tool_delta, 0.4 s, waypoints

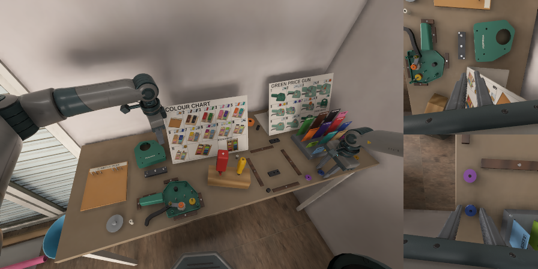R 597 742 403, 0 100 0, -17 0 98, 40. L -181 563 461, 0 100 0, -44 0 90, 18. Base. Camera 763, 0 76 65, 100 0 0

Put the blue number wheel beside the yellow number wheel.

R500500506500500500500 L500500500 B500500500
